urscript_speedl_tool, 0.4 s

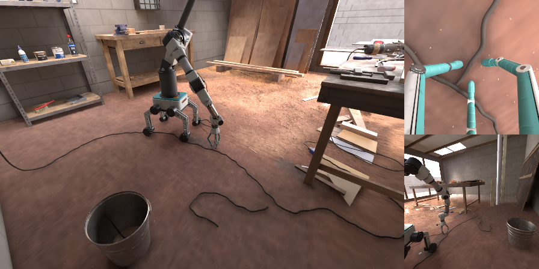R 91 998 1431, 0 100 0, 96 0 -29, 46, tips 0 -27 200, 27 14 199, -27 14 199. Base. Camera 1009, -1 52 85, 100 3 0

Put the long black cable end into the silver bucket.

speedl(in_tool([0.000, 0.000, 0.000, 0.00, 0.00, 0.00]), a=5)
rq_move(212)
set_thumb([0.000, 0.008, -0.001])
set_index([0.010, 0.004, 0.001])
set_middle([-0.010, 0.004, 0.001])
set_base([0.000, 0.000, 0.000])
